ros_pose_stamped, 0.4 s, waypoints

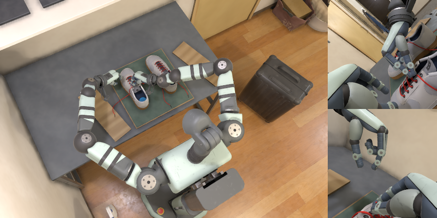R 568 20 887, 13 53 -83, 95 18 27, 0, tips 11 37 105, 14 43 106, 5 37 54, -8 36 48. L 603 85 926, 5 -29 -95, -27 92 -30, 8, tips 12 -24 105, 13 -54 105, 6 -36 62, -8 -34 56. Base. Camera -30 280 2260, 27 -23 -94, -51 -86 6
right_pose: {position: {x: 0.5683, y: 0.0201, z: 0.8872}, orientation: {x: -0.583, y: -0.760, z: -0.264, w: 0.114}}
right_gripper: {position: 0.0000}
right_thumb: {thumb_x: 0.0115, thumb_y: 0.0366, thumb_z: 0.1054}
right_index: {index_x: 0.0142, index_y: 0.0434, index_z: 0.1056}
right_middle: {middle_x: 0.0054, middle_y: 0.0373, middle_z: 0.0541}
right_ring: {ring_x: -0.0083, ring_y: 0.0357, ring_z: 0.0479}
left_pose: {position: {x: 0.6027, y: 0.0849, z: 0.9258}, orientation: {x: -0.139, y: 0.979, z: -0.150, w: 0.006}}
left_gripper: {position: 0.0083}
left_thumb: {thumb_x: 0.0124, thumb_y: -0.0244, thumb_z: 0.1048}
left_index: {index_x: 0.0130, index_y: -0.0542, index_z: 0.1054}
left_middle: {middle_x: 0.0056, middle_y: -0.0363, middle_z: 0.0624}
left_ring: {ring_x: -0.0083, ring_y: -0.0339, ring_z: 0.0559}
base: {forward: 0.0000, left: 0.0000, turn_left: 0.000}

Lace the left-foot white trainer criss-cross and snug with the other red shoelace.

right_pose: {position: {x: 0.5678, y: 0.0211, z: 0.9079}, orientation: {x: -0.615, y: -0.698, z: -0.327, w: 0.164}}
right_thumb: {thumb_x: 0.0131, thumb_y: 0.0469, thumb_z: 0.1015}
right_index: {index_x: 0.0154, index_y: 0.0338, index_z: 0.1023}
right_middle: {middle_x: 0.0054, middle_y: 0.0371, middle_z: 0.0537}
right_ring: {ring_x: -0.0082, ring_y: 0.0357, ring_z: 0.0478}
left_pose: {position: {x: 0.6026, y: 0.0846, z: 0.9259}, orientation: {x: -0.139, y: 0.979, z: -0.150, w: 0.006}}
left_gripper: {position: 0.0079}
left_thumb: {thumb_x: 0.0122, thumb_y: -0.0245, thumb_z: 0.1048}
left_index: {index_x: 0.0125, index_y: -0.0542, index_z: 0.1057}
left_middle: {middle_x: 0.0047, middle_y: -0.0363, middle_z: 0.0622}
left_ring: {ring_x: -0.0083, ring_y: -0.0335, ring_z: 0.0551}
